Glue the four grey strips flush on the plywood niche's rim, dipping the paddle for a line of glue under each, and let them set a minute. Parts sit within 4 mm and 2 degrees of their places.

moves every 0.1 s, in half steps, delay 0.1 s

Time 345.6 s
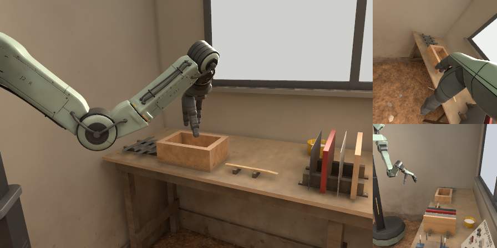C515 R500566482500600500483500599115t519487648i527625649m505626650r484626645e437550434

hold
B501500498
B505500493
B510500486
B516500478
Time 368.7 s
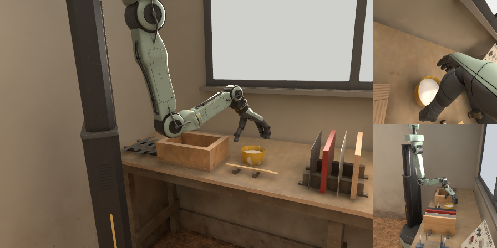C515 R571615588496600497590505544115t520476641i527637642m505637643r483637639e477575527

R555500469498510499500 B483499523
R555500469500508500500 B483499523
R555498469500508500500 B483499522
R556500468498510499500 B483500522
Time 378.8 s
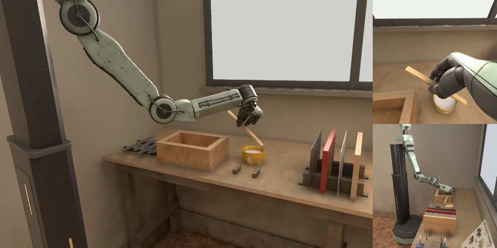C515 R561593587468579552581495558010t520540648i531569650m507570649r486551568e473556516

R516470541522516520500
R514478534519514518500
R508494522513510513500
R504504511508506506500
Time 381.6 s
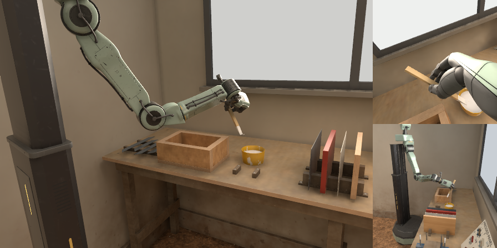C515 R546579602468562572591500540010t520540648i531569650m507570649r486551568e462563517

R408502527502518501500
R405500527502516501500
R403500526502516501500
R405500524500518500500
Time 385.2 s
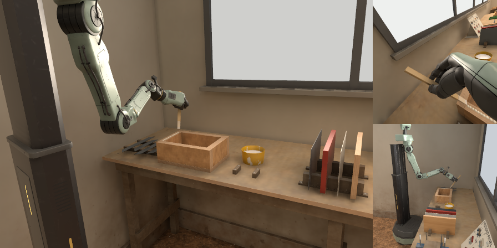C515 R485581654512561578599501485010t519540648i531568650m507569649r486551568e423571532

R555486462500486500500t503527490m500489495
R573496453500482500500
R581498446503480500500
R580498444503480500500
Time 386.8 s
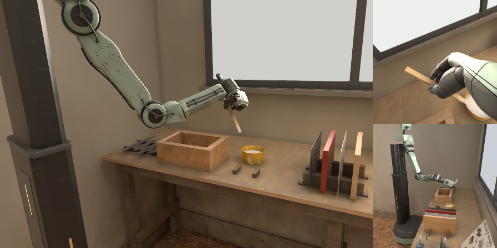C515 R551578607466561572591501542010t519540648i531568650m508570650r486551568e463562520

R559514457500486500500
R541528471498492499500
R520542485498496499500
R504544495
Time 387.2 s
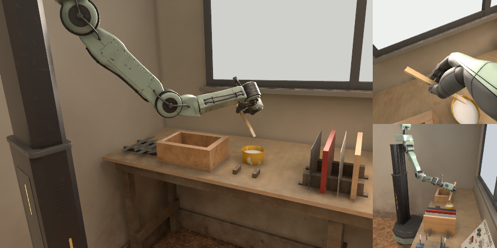C515 R563583598459561568586501551010t519540648i531568650m508570650r486551568e478552518

R500524500
hold
hold
hold
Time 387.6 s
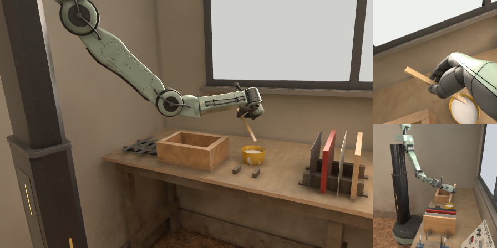C515 R563587597459561568586501551010t519540648i531568650m508570650r486551568e479551518

R502526504499506502500t504527490
R505554504498510503500
R505566504498512503500
R506564502499510502500
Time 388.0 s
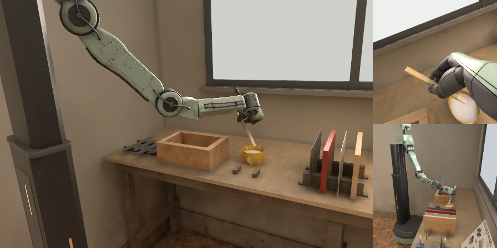C515 R564595598461561569588503547010t519540648i531568650m508570650r486551568e479551518

R503558500499506502500
R502542501
R500524500498502499500
R500502500
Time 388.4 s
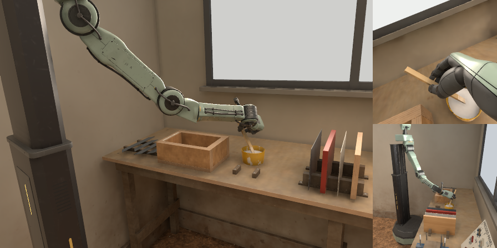C515 R564606598463561570590504544010t519540648i531568650m508570650r486551568e480550519

R500472500
R500446500
R498428499
R497420500
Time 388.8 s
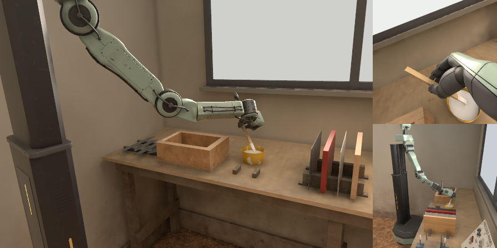C515 R564598598464562570590504543010t519540648i531568650m508570650r486551568e478552519

R493420505
R483428512500498500500
R461446527502496501500
R438468540502494501500
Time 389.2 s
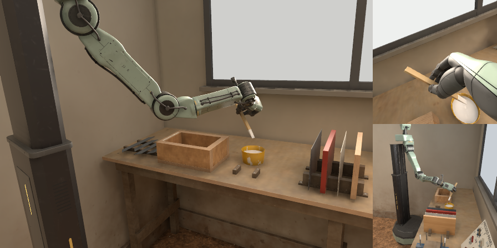C515 R562582600464562570590504543010t519540648i531568650m508570650r486551568e475554519

R422486551500492500500
R414494557500492500500
R410498559502494501500
R413500556502494501500
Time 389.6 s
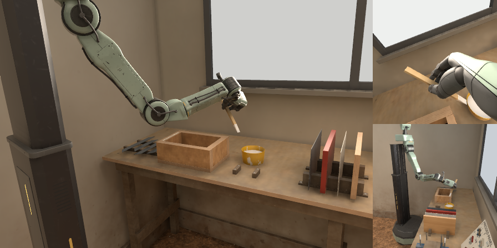C515 R544579612461562568588504548010t519540648i531568650m508570650r486551568e465560522

R427504547502494501500
R446510536502494501500
R468522521
R487530510
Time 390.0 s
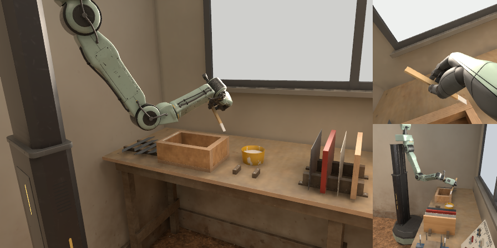C515 R529580621458561567586504551010t519540648i531568650m508570650r486551568e456564524

R495534503
R496530502
R484518508
R472508516
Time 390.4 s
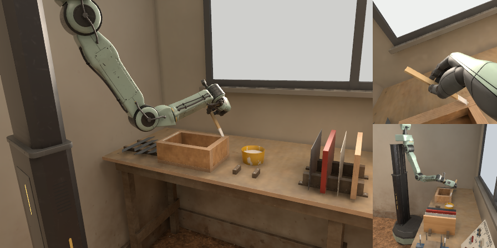C515 R527587622457561567586504551010t519540648i531568650m508570650r486551568e454565523

R460502525
R452500528
R452500528
R452500528t505527490i497484493
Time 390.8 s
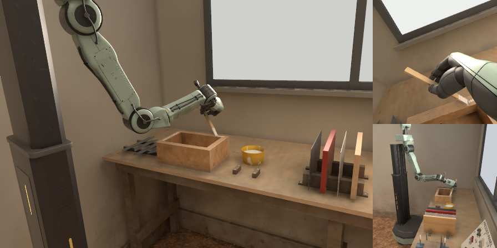C515 R518588628458561567586504551010t519540648i531568650m508570649r486551568e448567524

R451500530
R452498528
R452500528
R455500528
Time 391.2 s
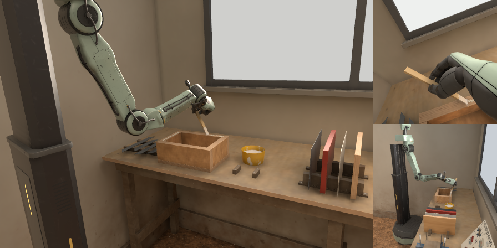C515 R507588634458562567586504551010t520539648i531568650m508569649r486551568e442569524

R465494521
R479484511
R493466502
R509454495
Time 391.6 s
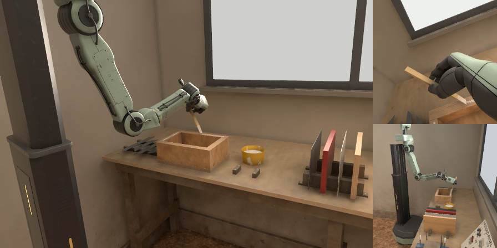C515 R501585638458561567586504551010t520539648i531568650m508569649r486551568e439570524

R533464480
R554482467500502500500
R573492456
R585498447500502500500
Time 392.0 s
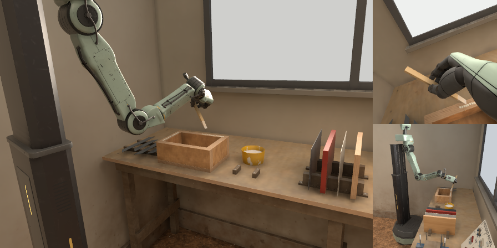C515 R509578633458561567587504550010t520539648i531568650m508569649r486551568e443569525

R591500442500504500500
R591498442500504500500
R589498443500504500500
R589500443498504499500
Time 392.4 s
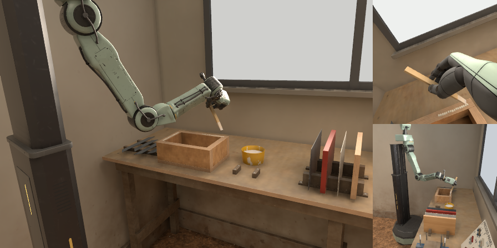C515 R530578620460561568588504548010t520539648i531568650m508569649r486551568e453566523

R590500444498504499500
R590498444500504500500
R587498444500506500500
R586500446
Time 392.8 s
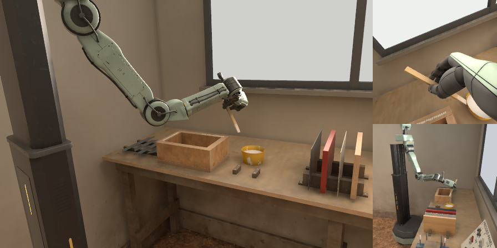C515 R550578607461561569589504546010t520539648i531568650m508569649r486551568e465560521

R570510456498504499500
R549524470
R525540484
R509546495
